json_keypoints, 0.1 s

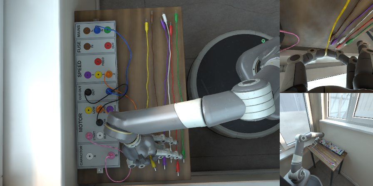R 630 108 57, -15 56 -82, -98 0 17, 5, tips 0 -16 158, 30 102 173, 0 12 160, -30 99 175. Base. Camera 614 12 1373, -4 -11 -99, -90 43 -1
{"arm": {"points": [647.8, 41.7, 155.3, 642.5, 108.5, 54.9, 618.1, 108.4, 59.3], "thumb": [0.0, -16.1, 157.7], "index": [30.3, 102.4, 173.0], "middle": [0.0, 11.9, 159.8], "ring": [-30.3, 99.4, 174.6]}, "base": [0.0, 0.0, 0.000]}

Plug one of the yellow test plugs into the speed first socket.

{"arm": {"points": [649.2, 40.3, 168.3, 642.1, 105.4, 67.2, 622.4, 105.2, 70.5], "thumb": [0.0, -7.1, 152.6], "index": [30.3, 98.4, 175.0], "middle": [0.0, -1.1, 152.8], "ring": [-30.3, 97.4, 175.6]}}
